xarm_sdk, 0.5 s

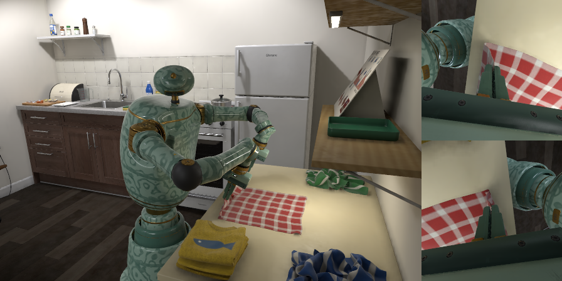R 400 -146 861, -37 0 -93, -93 0 37, 2. L 412 143 869, -36 0 -93, 93 1 -36, 2. Base. Camera 739 -1175 1392, -35 90 -27, 93 36 -2
right.set_servo_cartesian([400.5, -145.5, 861.0, 158.4, -0.1, -89.8])
right.set_gripper_position(17)
left.set_servo_cartesian([412.0, 143.5, 869.0, -158.8, -0.1, 90.6])
left.set_gripper_position(18)
base.move(0.0, 0.0, 0.0)

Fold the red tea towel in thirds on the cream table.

right.set_servo_cartesian([448.3, -145.1, 830.7, 150.0, -0.1, -89.7])
left.set_servo_cartesian([461.7, 144.8, 834.8, -150.2, -0.2, 90.6])
left.set_gripper_position(1)
